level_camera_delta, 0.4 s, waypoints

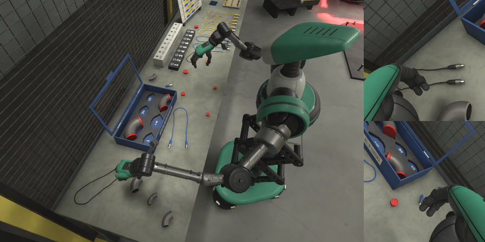R 113 825 1016, -1 100 -1, -99 -1 -15, 54, tips 15 12 124, 24 81 126, 6 81 126, -10 40 66, -21 39 60. L -211 890 381, 0 100 0, 94 0 -34, 53, tips 15 -13 124, 23 -80 125, 6 -81 125, -10 -40 66, -22 -39 60. Base. Camera 1020, 0 80 60, 100 0 0

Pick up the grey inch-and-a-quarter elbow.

R499500500500500500499t500499500i501500500m500500500r500500500l500500500 L503603504500499500500t500500500i500500500m500500500r500500500l500500500 B500500500
